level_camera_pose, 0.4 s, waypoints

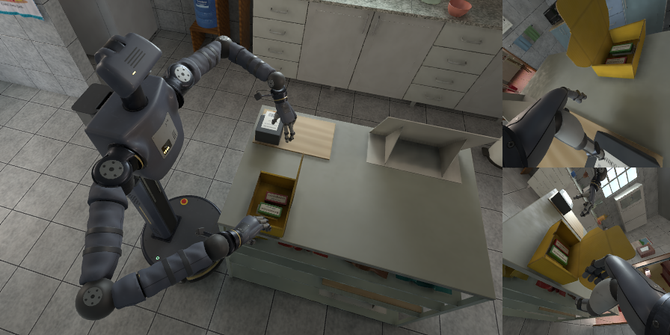R 26 968 385, 43 90 3, 46 -24 86, 39, tips 15 20 124, 21 74 125, 4 74 125, -13 75 121, -27 77 109. L 140 996 881, -7 100 -1, -54 -3 84, 96, tips 15 12 123, 24 -106 124, 6 -106 125, -10 -40 66, -21 -39 59. Base. Camera 2002, 1 83 56, 100 -1 0
R506742346543590503546476586039t500500500i500500500m500500500r500500500l500500500 L535749470493600499446497584096t500500500i500500500m500500500r500500500l500500500 B500500500

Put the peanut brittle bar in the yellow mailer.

R506742346543590503546476586040t500501500r500499500 L540755509497600501413497550096t500500501
